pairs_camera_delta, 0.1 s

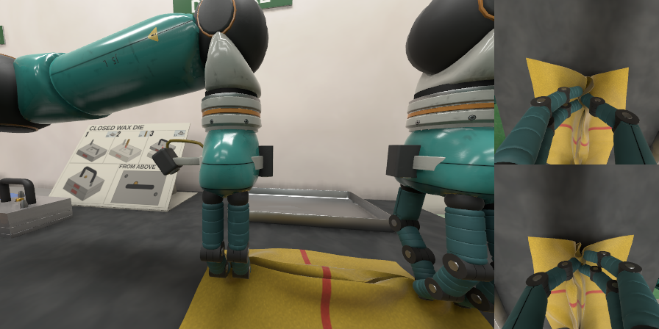R 186 113 168, -1 99 11, -12 10 -99, 0, tips 0 -3 144, 12 17 144, -12 10 148. L -15 112 185, 0 99 10, 13 -10 99, 0, tips 0 15 144, 12 1 145, -12 2 146. Base. Camera 178, 0 -99 -10

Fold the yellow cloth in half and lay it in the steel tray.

R: position x=-1 y=-34 z=-3 rotation rx=+0.0 ry=-1.0 rz=-0.1 thumb thumb_x=+0 thumb_y=+11 thumb_z=-6 index index_x=+0 index_y=-1 index_z=-1 middle middle_x=+0 middle_y=-14 middle_z=-6 | L: position x=+0 y=-33 z=-3 rotation rx=+0.0 ry=-1.0 rz=+0.4 grip=+1 thumb thumb_x=+0 thumb_y=-10 thumb_z=-4 index index_x=+0 index_y=+6 index_z=-3 middle middle_x=+0 middle_y=+9 middle_z=-4 | base forward=+0 left=+0 turn_left=+0.0
